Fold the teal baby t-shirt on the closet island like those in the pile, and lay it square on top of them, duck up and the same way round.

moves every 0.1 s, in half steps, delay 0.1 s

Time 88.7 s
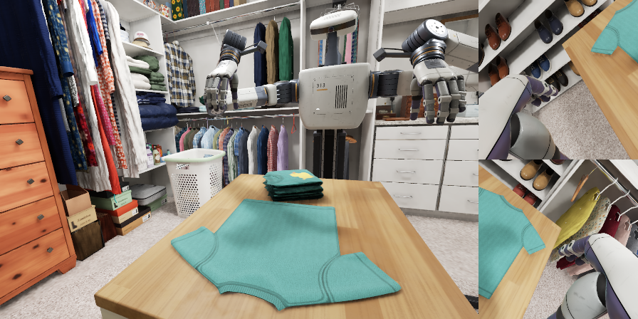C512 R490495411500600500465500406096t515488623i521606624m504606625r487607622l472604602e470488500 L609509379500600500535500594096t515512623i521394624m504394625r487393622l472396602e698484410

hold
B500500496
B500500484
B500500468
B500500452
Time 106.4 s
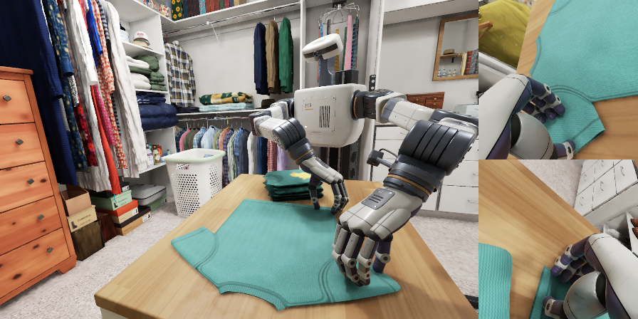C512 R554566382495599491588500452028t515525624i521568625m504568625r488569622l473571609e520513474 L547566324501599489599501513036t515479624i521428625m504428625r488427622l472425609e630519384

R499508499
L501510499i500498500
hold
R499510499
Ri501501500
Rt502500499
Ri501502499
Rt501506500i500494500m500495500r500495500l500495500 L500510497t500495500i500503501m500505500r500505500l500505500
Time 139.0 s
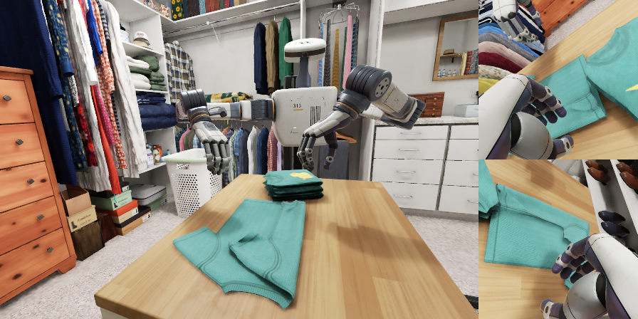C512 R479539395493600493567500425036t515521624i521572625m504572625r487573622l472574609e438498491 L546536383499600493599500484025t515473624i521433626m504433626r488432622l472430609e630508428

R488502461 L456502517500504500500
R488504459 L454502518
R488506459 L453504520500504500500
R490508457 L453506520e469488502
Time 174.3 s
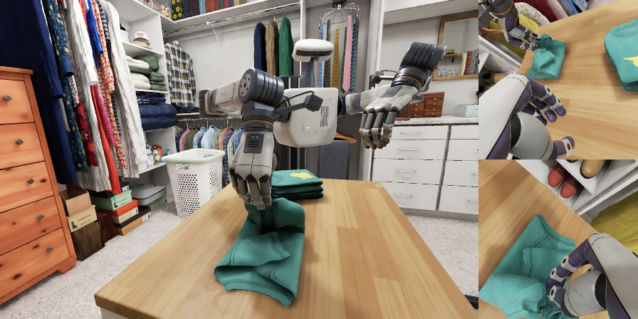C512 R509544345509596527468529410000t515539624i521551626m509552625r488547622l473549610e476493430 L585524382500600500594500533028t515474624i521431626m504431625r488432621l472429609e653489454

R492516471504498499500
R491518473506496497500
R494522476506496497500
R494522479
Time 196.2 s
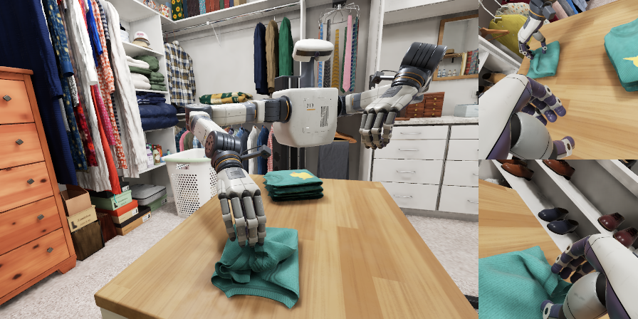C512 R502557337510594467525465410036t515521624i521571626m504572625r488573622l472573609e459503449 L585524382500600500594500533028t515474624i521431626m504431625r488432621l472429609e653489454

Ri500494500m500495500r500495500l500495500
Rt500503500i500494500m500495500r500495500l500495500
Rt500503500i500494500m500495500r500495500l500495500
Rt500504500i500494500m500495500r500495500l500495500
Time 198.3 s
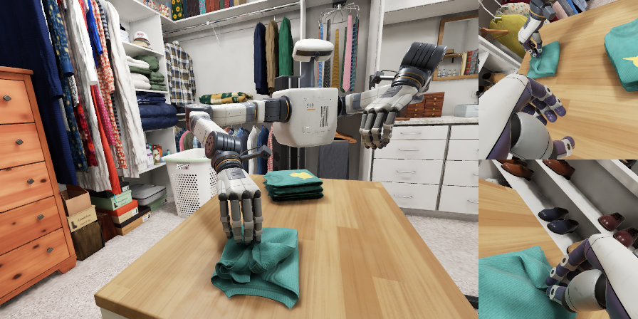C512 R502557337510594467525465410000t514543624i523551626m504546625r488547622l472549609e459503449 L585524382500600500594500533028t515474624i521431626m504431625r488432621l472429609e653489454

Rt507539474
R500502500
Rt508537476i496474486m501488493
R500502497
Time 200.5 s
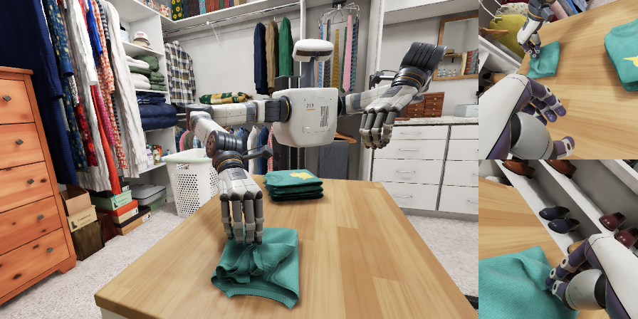C512 R502557336508595469527468409000t514548622i522551626m504547625r488547622l472549609e461503447 L585524382500600500594500533028t515474624i521431626m504431625r488432621l472429609e653489454

R505484490507498507500
R507486490507498507500
R507486487507498507500
R510488488507498507500
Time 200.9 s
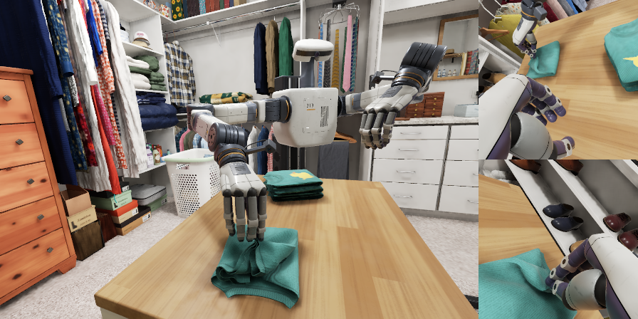C512 R503554334504596473529473408000t514548622i522551626m504547625r488547622l472549609e462503445 L585524382500600500594500533028t515474624i521431626m504431625r488432621l472429609e653489454

R509488486508498509500e518490478
R510488485508498509500e521488475
R510488482508498509500e522488474
R513492482508498509500
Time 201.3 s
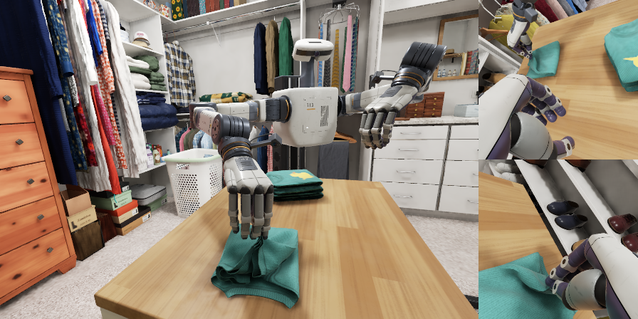C512 R505552332500598478531479407000t514548622i522551626m504547625r488547622l472549609e466501440 L585523382500600500594500533028t515474624i521431626m504431625r488432621l472429609e653489454

R513492482508500509500
R509496489505500506500
R503498494
hold
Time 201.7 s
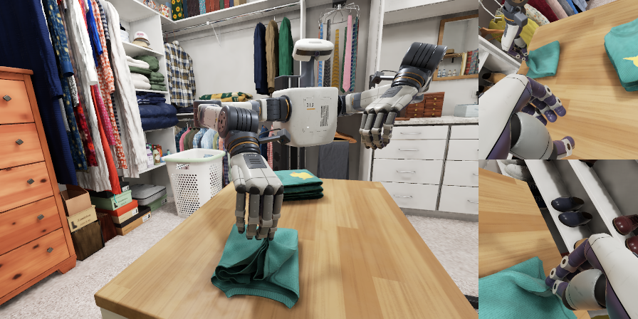C512 R507550329495598483533486407000t514548622i522551626m504547625r488547622l472549609e470500435 L585524382500600500594500533028t515474624i521431626m504431625r488431621l472429609e653489454

hold
hold
R504500496501500501500
R506500492504498504500
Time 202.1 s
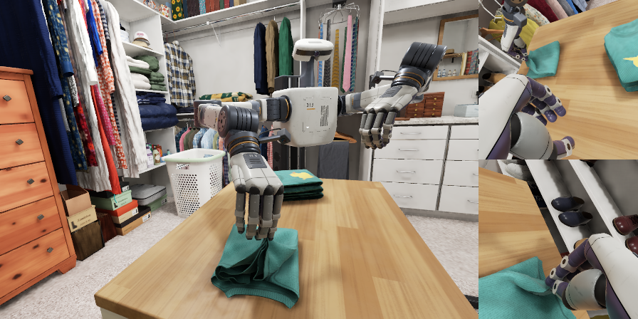C512 R507550329495598483533486407000t514548622i522551626m504547625r488547622l472549609e470500435 L585524382500600500594500533028t515474624i521431626m504431625r488432621l472429609e653489454

R510500488505498506500
R512500486507498507500
R513502485505498509500
R512504483507498510500
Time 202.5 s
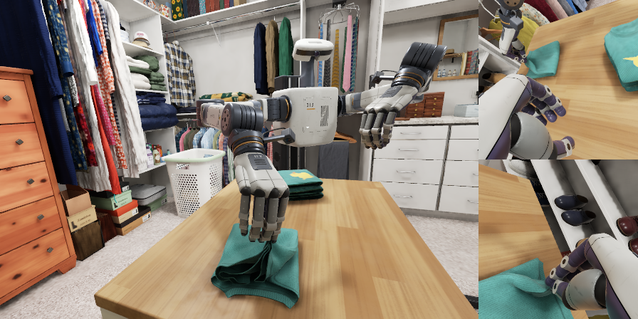C512 R508550327492599486535490407000t514549622i522551626m504547625r488547622l472549609e474500432 L585524382500600500594500533028t515474624i521431626m504431625r488432621l472429609e653489454

R512506481508498512500
R513506479510498510500
R515506481508498512500
R513508482508498512500
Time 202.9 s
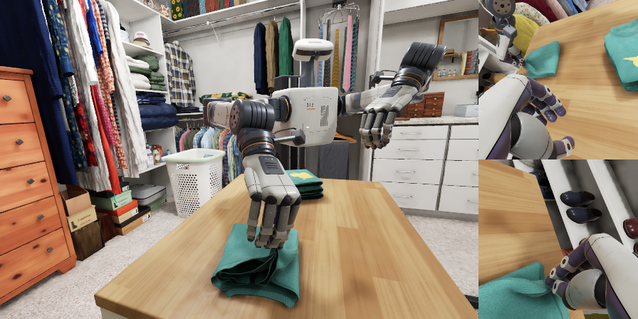C512 R510551323485599491537497407000t514549622i523551626m504547625r488547622l472549609e481499427 L585524382500600500594500533028t515474624i521431626m504431625r488432621l472429609e653489454

R513510482507498510500
R513512482507498510500
R515516483507498510500
R513518485507500510500
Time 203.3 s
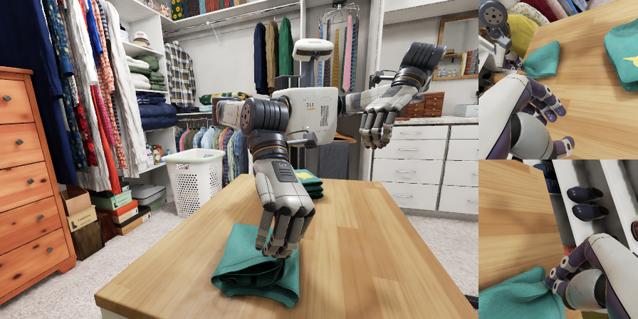C512 R513553320478597497538506408000t514549622i523551626m504547625r488547622l472549609e491500421 L585524382500600500594500533028t515474624i521431626m504431625r488432621l472429609e653489454

R512520486507500507500
R509520489505500506500
R507520490505498506500
R506516492503498506500
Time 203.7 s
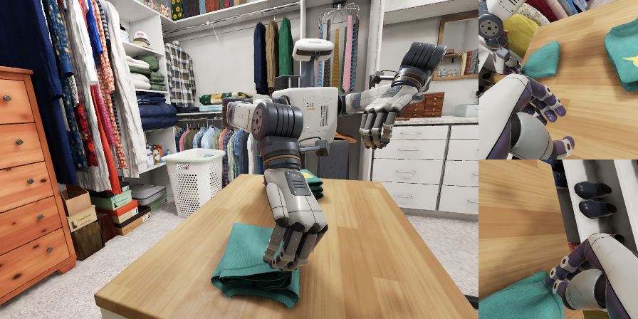C512 R515557318474596501538511408000t514549622i523552626m504547625r488547622l472549609e497501418 L585524382500600500594500533028t515474624i521431626m504431625r488432621l472429609e653489454

R506510495
hold
hold
hold
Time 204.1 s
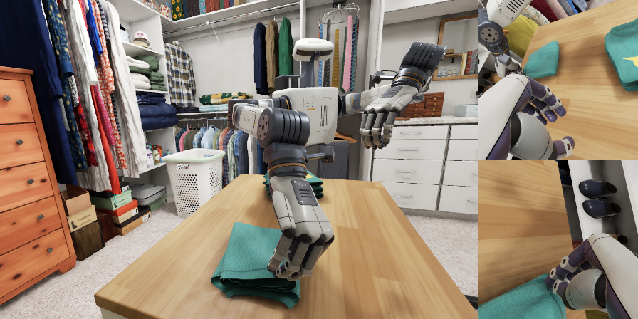C512 R516559317471596502538513409000t514549622i523552626m504547625r488547622l472549609e500502416 L585524382500600500594500533028t515474624i521431626m504431625r488432621l472429609e653489454

R500500497t507533478i496475487m501489493r500501500l500501500
R502498496t504515491i498490495m500503499r499509501l497509502
R503498494t501483502i500513500m499521501r498526501l497524502
R503496494t501464502i500526500m499535502r498533500l500532500
R503498494t502458503i498527499m499530502r500526499
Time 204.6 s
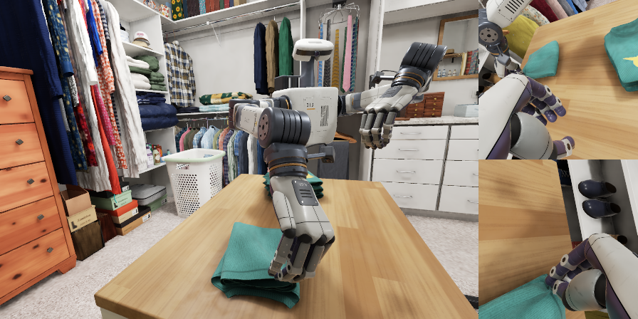C512 R516559316471596502538513409000t514549621i523554626m504552624r487556623l470558611e501502416 L585524382500600500594500533028t515474624i521431626m504431625r488432621l472429609e653489454

R502496496i498523499m501517499r502513499
R501486499499502499500t500489500i498510499r502505499l502506499
R500474500496504496500t500499500i499503500
R499466501493506493500i500499500
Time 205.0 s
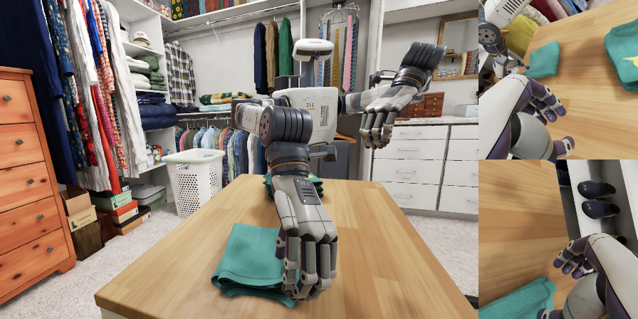C512 R516558315471596501538513408058t515509624i521583625m504582626r487582622l472583610e503502416 L585524382500600500594500533028t515474624i521431626m504431625r488432621l472429609e653489454

R497466503492506491500t500502500e468480513 Le500502500
R496468504490506490500
R497472508488508490500
R495474515488512490500
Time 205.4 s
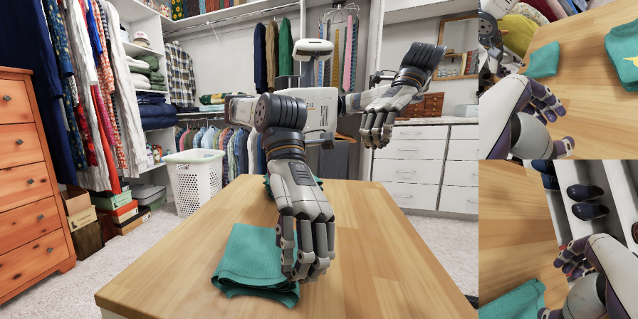C512 R516551315477597497535506406056t515511624i521582625m504582625r488583622l473585609e497498418 L585524382500600500594500533028t515474624i521431626m504431625r488432621l472429609e653489454

R491474522486514488500
R488474531486514488500
R488478536486514488500
R487480542486514488500
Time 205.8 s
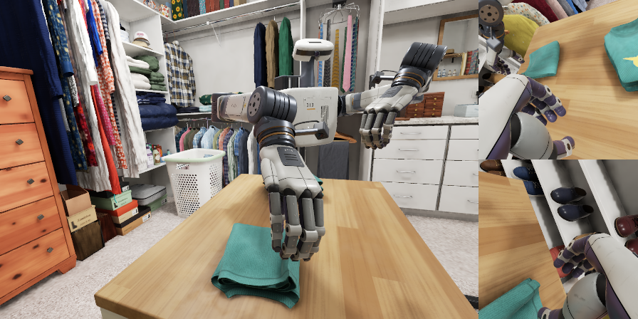C512 R515546320484598489526493404056t515511624i521582625m504582625r488583622l473585609e482496426 L585524382500600500594500533028t515474624i521431626m504431625r488432621l472429609e653489454

R486484546485514487500
R487490548485516487500
R489494546483516488500
R490500545483516491500
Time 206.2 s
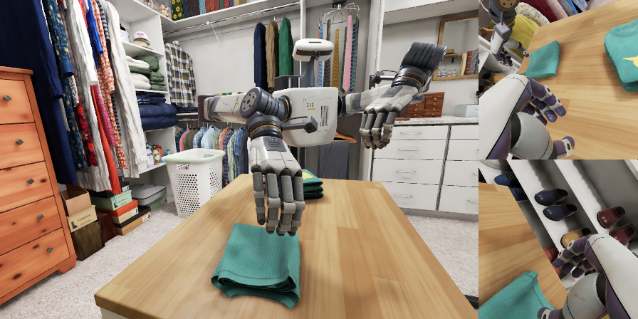C512 R513543327490598481516483403056t515511624i521582625m504582625r488583622l473585609e473497433 L585524382500600500594500533028t515474624i521431626m504431625r488432621l472429609e653489454

R492504546485518492500
R493506548486518494500
R494506547485518495500
R494508547485518495500
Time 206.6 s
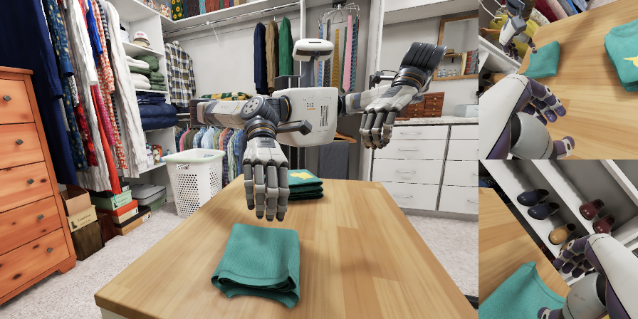C512 R511543337492595470502470405056t515511624i521582625m504582625r488583622l473585609e464499443 L585524382500600500594500533028t515474624i521431626m504431625r488432621l472429609e653489454

R494510547486516497500
R494512547487516495500
R496514545487514495500
R497514541487514495500
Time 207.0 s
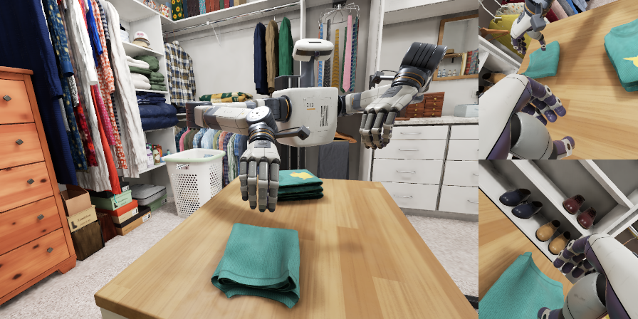C512 R510544345491592462492462408056t515511624i521582625m504582625r488583622l473585609e460501448 L585524382500600500594500533028t515474624i521431626m504431625r488432621l472429609e653489454

R497516538489512497500
R499516534492510497500
R498516530493510498500
R498510518496506498500
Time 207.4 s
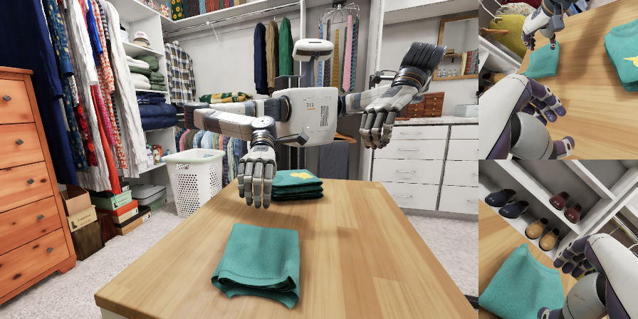C512 R509547352490589456483455412056t515511624i521582625m504582625r488583622l473585609e457502452 L585524382500600500594500533028t515474624i521431626m504431625r488432621l472429609e653489454

hold
R500500500
hold
hold
R500504500t500505500i500495500m500495500r500495500l500490500
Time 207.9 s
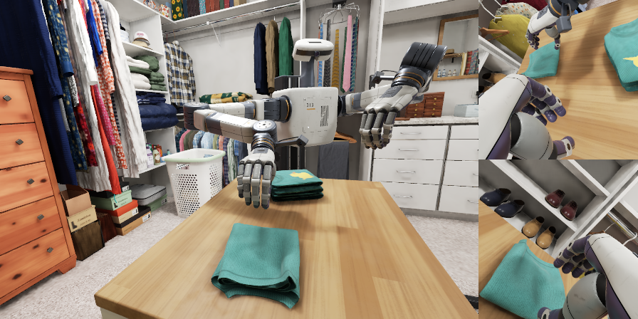C512 R509548355490588454481453414056t515511624i521582625m504582625r488583622l473585609e457502452 L585524382500600500594500533028t515474624i521431626m504431625r488432621l472429609e653489454

R503512500
R503518500499498501500t500505500i500495500m500495500r500495500l500497500
R503522500t500504500i500495500m500495500r500495500l500498500
R501524501497498500500t500504500i500495500m500495500r500495500
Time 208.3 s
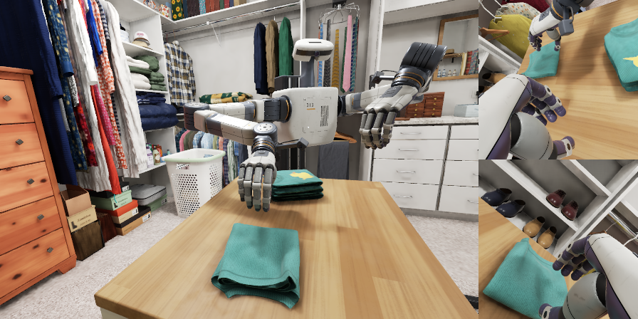C512 R509551355489588454482453414045t515517624i521576625m504576625r488577622l473578610e457502452 L585524382500600500594500533028t515474624i521431626m504431625r488432621l472429609e653489454

R503524500
R503526500497498500500t500504500m500499500
R501526499t501515497i500492499m500496499
R500526500496500501500t500504500i500498500m500499500
